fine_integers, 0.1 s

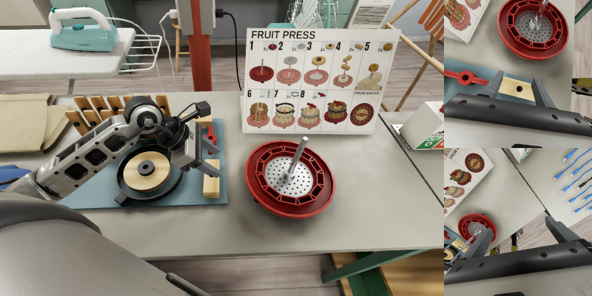R 561 -273 301, 0 0 -100, 0 -100 0, 110. L 377 180 85, 31 -54 -78, -87 -50 0, 60. Base. Head 26 52. Camera 108 33 525, 56 27 -78, 43 -90 0
56128,-27335,30128,-31403,0,2,11000,37740,18032,8542,23249,-13439,8149,5953,0,0,0,4486,9011

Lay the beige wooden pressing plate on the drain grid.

56114,-27353,30160,-31410,0,-2,11000,35844,22863,8162,23589,-13374,7941,5953,0,-2,-2,4480,9010
